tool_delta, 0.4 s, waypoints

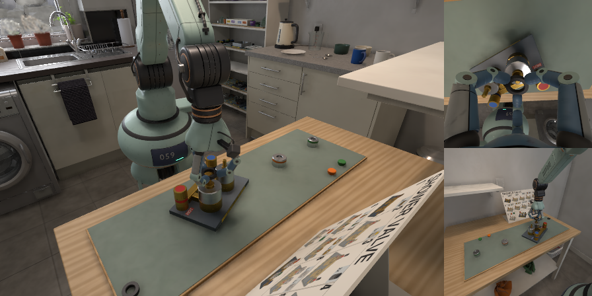R -36 356 468, -1 100 0, -100 -1 -8, 33, tips 0 -23 131, 18 10 131, -26 14 131. Base. Camera 469, -1 51 86, 100 2 0

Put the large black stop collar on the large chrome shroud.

R500500518500500500485t500504499i494496496m508496497
